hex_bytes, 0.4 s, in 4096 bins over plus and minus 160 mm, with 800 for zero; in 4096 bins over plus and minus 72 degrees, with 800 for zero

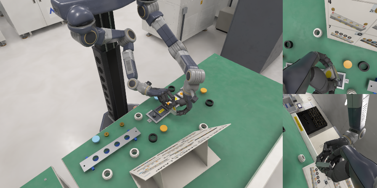R 136 766 647, 53 59 -61, 72 -69 -4, 12, tips 14 34 124, 23 61 125, 6 61 125, -10 43 56, -22 42 51. L 155 774 622, -72 69 5, -69 -73 6, 45, tips 16 -17 124, 24 -76 125, 6 -76 125, -10 -42 56, -22 -42 51. Base. Camera 906, -2 72 69, 100 3 0

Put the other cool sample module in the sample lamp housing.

800800800800800800C6E7FD77F81880786F81080185D811800800800800800800800800800800800800AFA8008008008008008008008008007F47EA7F6800800800800800800
